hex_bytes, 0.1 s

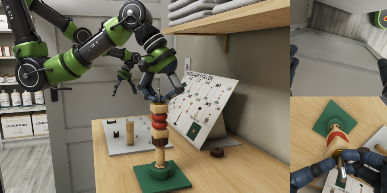R 40 143 560, 1 99 11, -85 -5 52, 4, tips 0 -13 128, 12 12 129, -12 5 130. L -136 271 1324, 0 100 0, -89 0 -46, 126, tips 0 75 145, 12 -74 147, -12 -74 147. Base. Camera 378, 0 22 98, 100 1 0

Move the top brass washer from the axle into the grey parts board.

7F57F87F4800800800D568007C1801800834800800841803800800800800800800000800800800800800800800800800800800800
